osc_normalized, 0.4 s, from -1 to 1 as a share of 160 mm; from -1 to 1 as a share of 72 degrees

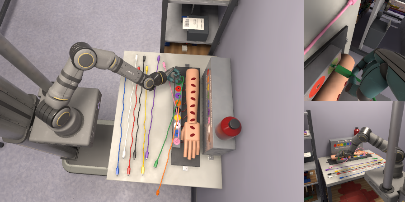R 588 283 893, 87 -15 -47, 17 99 0, 0, tips 13 31 90, 16 46 92, 5 38 53. Base. Camera 483 -229 1901, -4 35 -94, 100 8 -1

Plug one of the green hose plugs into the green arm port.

[-0.003, 0.000, 0.000, 0.000, 0.000, 0.000, 1.00, 0.004, 0.022, -0.012, 0.003, -0.019, -0.015, 0.000, 0.000, 0.000, 0.000, 0.000, 0.000]
